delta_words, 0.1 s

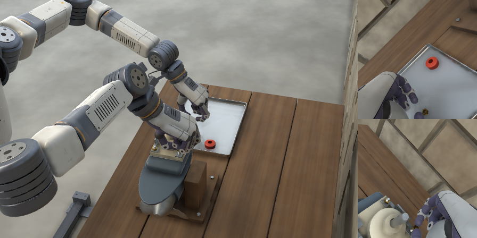R -18 789 879, 0 100 0, 100 0 -2, 0, tips 18 35 106, 19 55 109, 6 45 63, -10 43 56, -22 42 51. L 19 989 1243, 0 100 0, -89 0 46, 7, tips 18 -31 106, 18 -63 108, 6 -44 74, -10 -40 66, -21 -39 59. Base. Camera 1012, -2 62 78, 100 3 0

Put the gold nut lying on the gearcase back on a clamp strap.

R down 4 close 1t501505498i501495497m500499500r500500500l500500500 L right 0 open 1t500500500i499501500m500500500r500500500l500500500 B500500500
